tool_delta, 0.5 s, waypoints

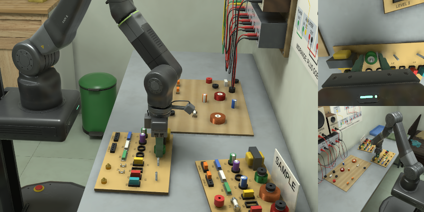R 8 709 1096, 0 100 0, -3 0 -100, 44. Base. Camera 735, 0 46 89, 100 -1 0

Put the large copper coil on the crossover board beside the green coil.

R503498465500500500500 B500500500
